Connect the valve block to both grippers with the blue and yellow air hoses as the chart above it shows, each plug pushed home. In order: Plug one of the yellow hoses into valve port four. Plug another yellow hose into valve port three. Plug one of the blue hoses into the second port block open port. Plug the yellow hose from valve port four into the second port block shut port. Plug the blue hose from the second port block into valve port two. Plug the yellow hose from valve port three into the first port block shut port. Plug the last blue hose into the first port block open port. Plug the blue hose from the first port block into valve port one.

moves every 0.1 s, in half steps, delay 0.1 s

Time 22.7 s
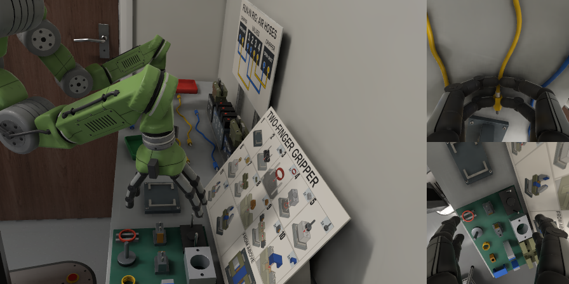C529 R489627408512599508597490479126t518426647i518574647m482574647r482426647e416599426 L462662583500600500408500462000t518509630i518494630m482488629r482512629e401618540

Li500525480m500524484r500476484
Lt500482487i500525479m500525483r500475483
L497496499500502500500i500526478m500525482r500475482
L499474494502504499500t500481486m500526481r500474481
L503444487502508495500i500527477m500527480
L508416476507524483500
L514404466513540471500
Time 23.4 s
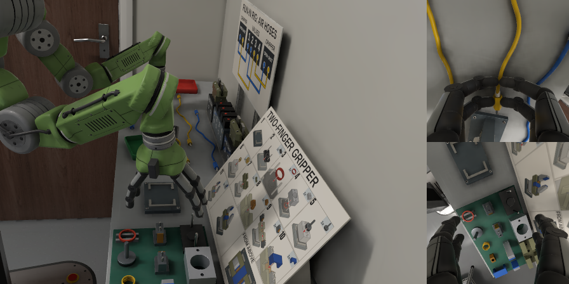C529 R489627408512599508597490479126t518426647i518574647m482574647r482426647e416599426 L463655581503600501406503466000t518508630i518494630m482488629r482512629e401618538

L521416452519548462500
L527436442522550460500
L533460436528550462500
L540474433531548464500
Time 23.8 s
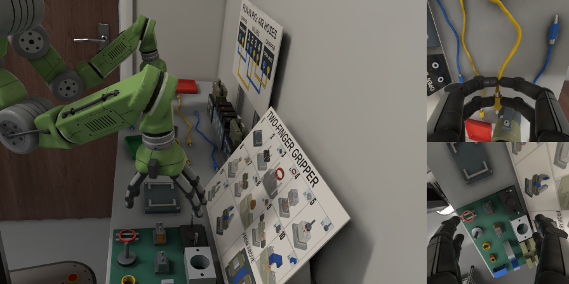C529 R489627408512599508597490479126t518426647i518574647m482574647r482426647e416599426 L469639572531595510405531501000t518508630i518494630m482488629r482512629e392621531

L546486426534550470500
L549494419535552476500
L552498416533556490500i500528476
L554500415532556506500
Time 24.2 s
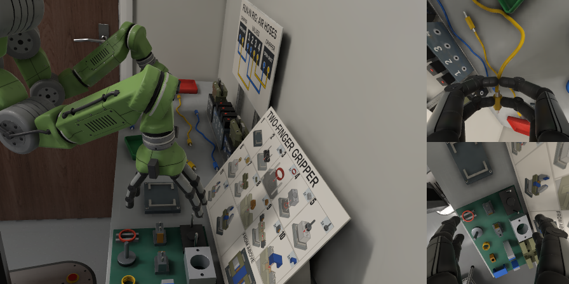C529 R489627408512599508597490479126t518426647i518574647m482574647r482426647e416599426 L479636556552584517420541543000t518508630i518494630m482488629r482512629e384624524

L555498419529556521500
L555500421521554532500
L555502426512550541500
L553504431507548546500r500473480
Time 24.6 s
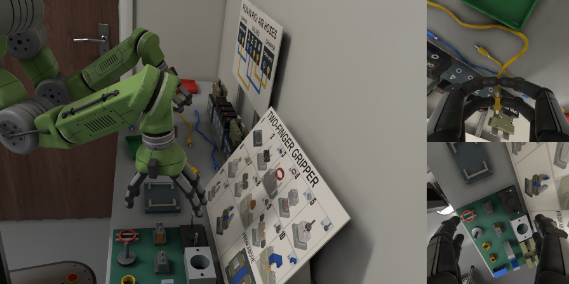C529 R489627408512599508597490479126t518426647i518574647m482574647r482426647e416599426 L490637539543589513439518577000t518508630i518494630m482488629r482512629e401620524

L554514433502548548500
L555528439496548547500
L546542454495544538500
L538550472495538530500
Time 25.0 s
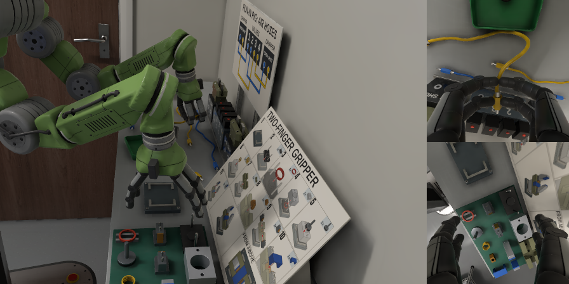C529 R489627408512599508597490479126t518426647i518574647m482574647r482426647e416599426 L501642526514599505465500594000t518508630i518494630m482488629r482512629e423608522

L523550488495526521500
L514544497496518509500
L506532504
L502520504499502498500
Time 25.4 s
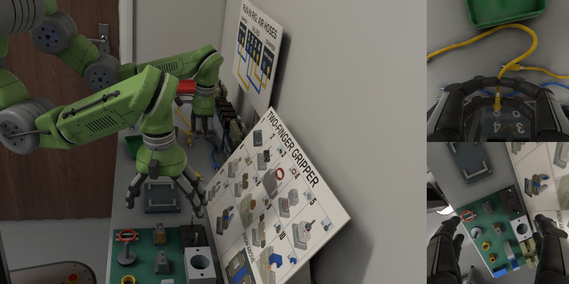C529 R489627408512599508597490479126t518426647i518574647m482574647r482426647e415599426 L506652523500600501483500598000t518508630i518494630m482488629r482512629e430604522

L499510503
hold
L499500503
hold
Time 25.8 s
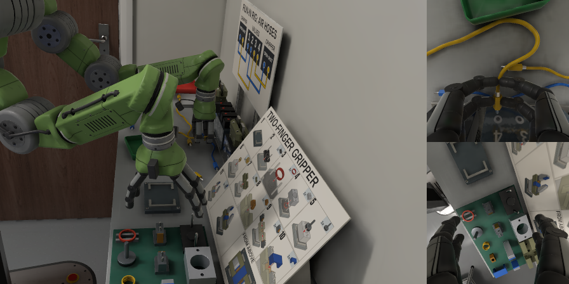C529 R489627408512599508597490479126t518426647i518574647m482574647r482426647e415599426 L507654523501600500482500598000t518508630i518494630m482488629r482512629e430604522

hold
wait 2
L504498503
L512498505
L516498505
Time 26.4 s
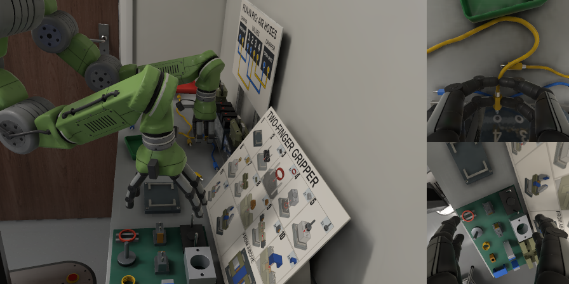C529 R489627408512599508597490479126t518426647i518574647m482574647r482426647e415599426 L508653524501600500482500598000t518508630i518494630m482488629r482512629e431603522

L516498505
L518498504
L517498503
L511496504
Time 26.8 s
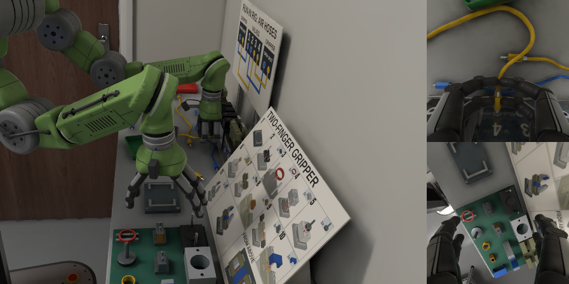C529 R489627408512599508597490479126t518426647i518574647m482574647r482426647e415599426 L512654524501600500482500598000t518508630i518494630m482488629r482512629e435601523

hold
hold
hold
L508498503
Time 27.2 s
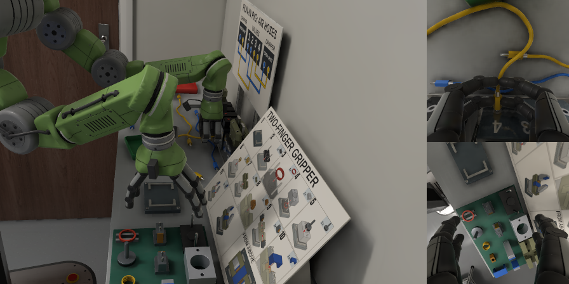C529 R489627408512599508597490479126t518426647i518574647m482574647r482426647e416599426 L512654525501600500482500598000t518508630i518494630m482488629r482512629e435600523

L515498504
L518498504
L523496506
L526496507
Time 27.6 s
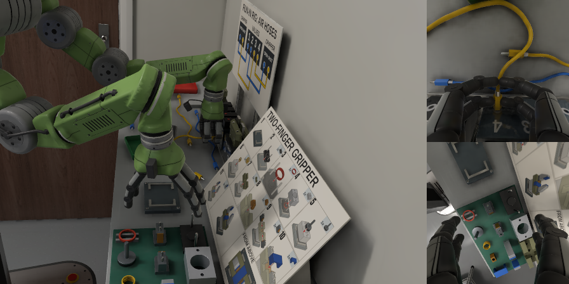C529 R488627408513599508597489479126t518426647i518574647m482574647r482426647e416599426 L514653525502600500482500598000t518508630i518494630m482488629r482512629e437598523

L523500506
hold
hold
hold
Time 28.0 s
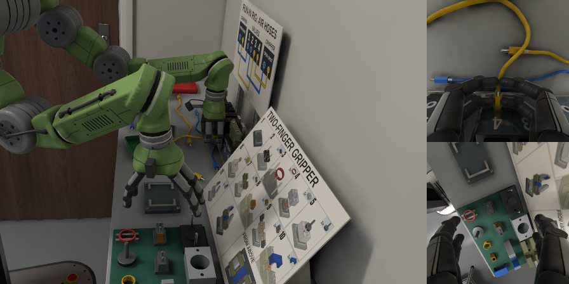C529 R488627408513599508597489479126t518426647i518574647m482574647r482426647e416599426 L514653525501600500482500598000t518508630i518494630m482488629r482512629e438597523

L511498504
L501498502
L496498502
L493498499
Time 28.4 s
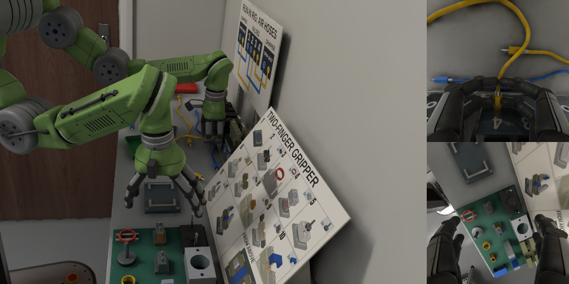C529 R489627408512599508597490479126t518426647i518574647m482574647r482426647e416599426 L514653525502600500482500598000t518508630i518494630m482488629r482512629e436599523

hold
hold
hold
hold
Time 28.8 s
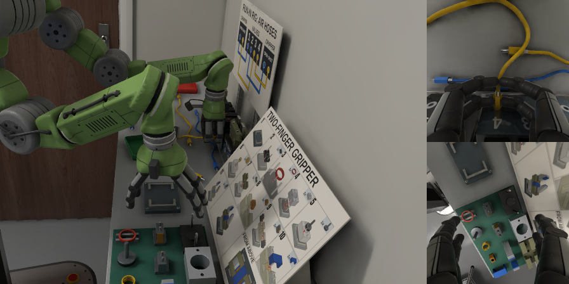C529 R489627408512599508597490479126t518426647i518574647m482574647r482426647e416599426 L514653525501600500482500598000t518508630i518494630m482488629r482512629e436599523

L496500500t500483487i500525479m500525482r500476482
Lt500494494i500512490m500514491r500487491
L496500502t500506499i500494498m500499499r500501499
L498500501t500510500i500487500m500493501r500507501
Lt500511502i500486501m500492502r500508502
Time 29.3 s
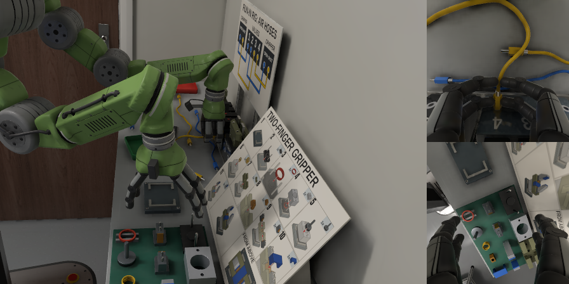C529 R489627408512599508597490479126t518426647i518574647m482574647r482426647e415599426 L514653525501600500482500598008t518514629i518489629m482486629r482514629e436599523

Lt500507502m500492502r500508502
Lt500502501i500497501m500497501r500503501
Lt500499500
Li500501500m500501500r500499500
hold
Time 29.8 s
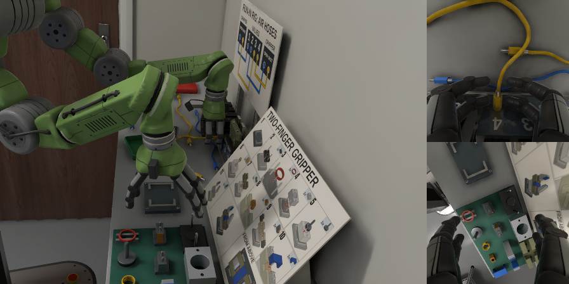C529 R489627408512599508597490479126t518426647i518574647m482574647r482426647e415599426 L514653525501600500482500598022t518519631i518481631m482481631r482519631e436599523

hold
L496496502
hold
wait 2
L488476499500506500500
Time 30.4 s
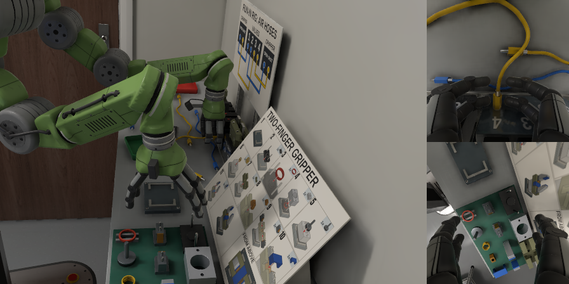C529 R489627408512599508597490479126t518426647i518574647m482574647r482426647e415599426 L514653525501600500482500598022t519519631i518481631m482481631r482519631e436599523

L479452499501514497500
L471446501503536492500
L469454504504556485500
L467466510505568484500
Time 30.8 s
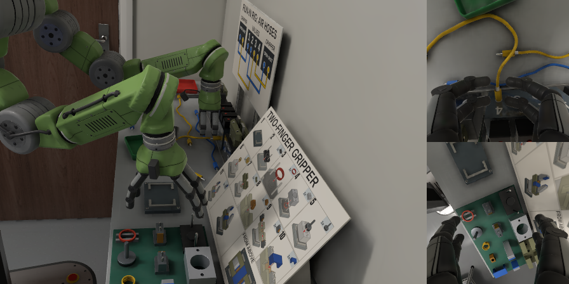C529 R489627408512599508597490479126t518426647i518574647m482574647r482426647e415599426 L510644525508600501506499600022t519519631i518481631m482481631r482519631e430603523

L466476517508570485500
L466488521510572488500
L468498525513572494500
L470508526512572501500
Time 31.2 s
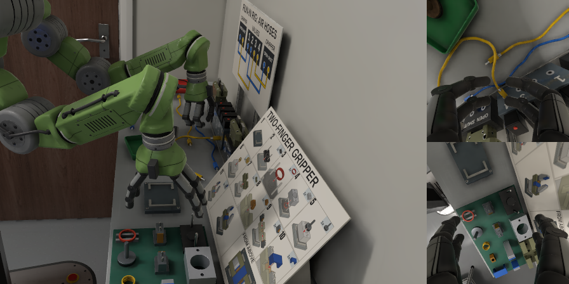C529 R489627408512599508597490479126t518426647i518574647m482574647r482426647e416599426 L503641529517598501554490584022t519519631i518481631m482481631r482519631e421608524

L473516522511570508500
L476524519508570516500
L481530516507568519500
L486532512504560518500
